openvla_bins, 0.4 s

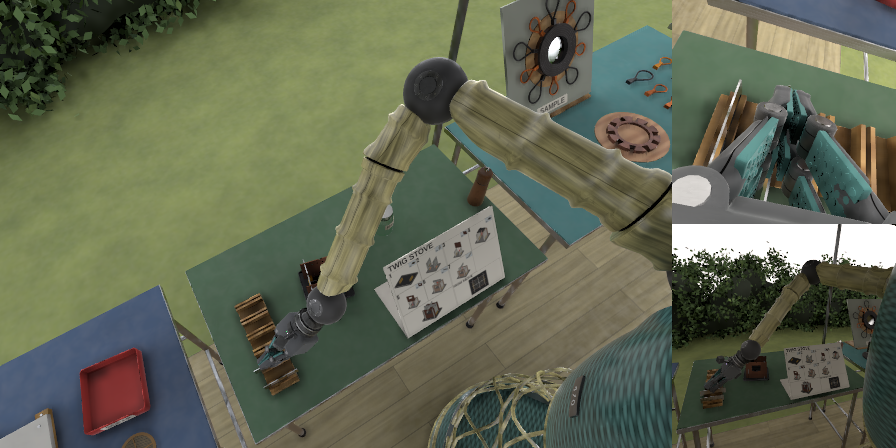R -159 329 968, -60 67 43, -47 -73 50, 1. Base. Camera 1042, -7 -53 -85

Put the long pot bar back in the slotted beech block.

128 129 129 128 127 128 0 128 128 128
